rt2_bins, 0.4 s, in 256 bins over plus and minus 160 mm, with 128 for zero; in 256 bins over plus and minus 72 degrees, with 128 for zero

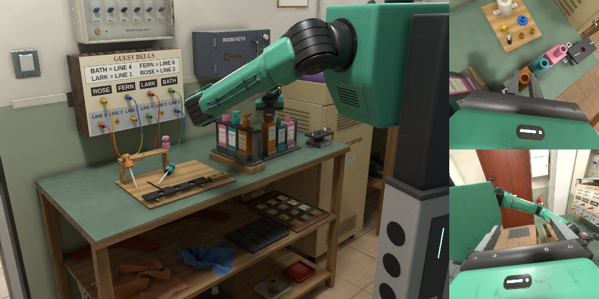R 382 -103 518, -27 96 -7, 96 27 4, 110. L 644 68 174, 53 -26 -81, -43 -90 1, 20. Base. Camera -809 821 594, 88 -33 -32, -36 -93 -2

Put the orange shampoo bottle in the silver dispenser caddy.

0 128 128 128 128 128 128 0 128 128 112 128 128 128 255 128 128 128
